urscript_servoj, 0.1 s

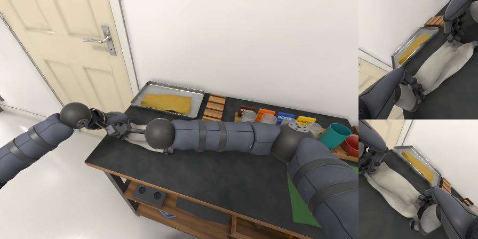R joints 72 4 -88 104 36 -101 96, 466 92 39, 1 0 -100, 100 -4 1, 44, tips 15 17 125, 21 76 125, 4 77 125, -13 77 122, -28 79 109. L joints 25 60 -29 118 53 -66 20, 501 275 23, 2 -1 -100, -93 36 -2, 0, tips 16 -32 123, 22 -46 124, 8 -46 125, -13 -47 122, -28 -49 110. Torso joints 609. Base. Head 7 46. Camera 130 10 522, 69 8 -72, 12 -99 0
servoj([1.2650, 0.0663, -1.5295, 1.8071, 0.6203, -1.7579, 1.6671]) # right
rq_move(138) # right
set_thumb([0.015, 0.017, 0.125]) # right
set_index([0.021, 0.076, 0.125]) # right
set_middle([0.004, 0.077, 0.125]) # right
set_ring([-0.013, 0.077, 0.122]) # right
set_little([-0.028, 0.079, 0.109]) # right
servoj([0.4347, 1.0505, -0.5004, 2.0644, 0.9325, -1.1506, 0.3486]) # left
rq_move(255) # left
set_thumb([0.016, -0.032, 0.123]) # left
set_index([0.022, -0.046, 0.124]) # left
set_middle([0.008, -0.046, 0.125]) # left
set_ring([-0.013, -0.047, 0.122]) # left
set_little([-0.028, -0.049, 0.110]) # left
set_torso([0.609])
set_base([0.000, 0.000, 0.0000])
set_head([0.1210, 0.7993])

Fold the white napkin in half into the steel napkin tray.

servoj([1.2663, 0.0649, -1.5247, 1.7839, 0.6201, -1.7490, 1.6579]) # right
set_ring([-0.013, 0.076, 0.121]) # right
set_little([-0.028, 0.078, 0.110]) # right
set_thumb([0.019, -0.059, 0.112]) # left
set_index([0.018, -0.031, 0.117]) # left
set_middle([0.005, -0.039, 0.121]) # left
set_ring([-0.013, -0.048, 0.122]) # left
set_base([0.000, 0.000, 0.0002])
